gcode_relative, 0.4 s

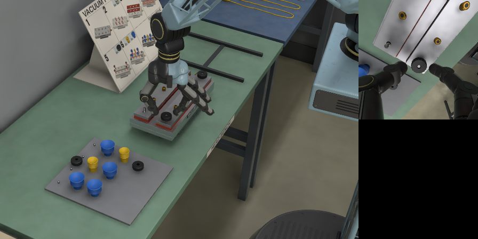R 570 202 114, 0 0 -100, -90 -43 0, 40, tips 0 -33 176, 30 125 156, 0 31 178, -30 125 156. Base. Camera 105 1472 1144, 25 -75 -62, -93 -35 5

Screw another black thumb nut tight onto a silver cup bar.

G91 G1 X45.7 Y49.6 Z19.5 A0.1 B-0.1 C19.0 S39.9
M100 (index) 0.0 -0.2 1.0
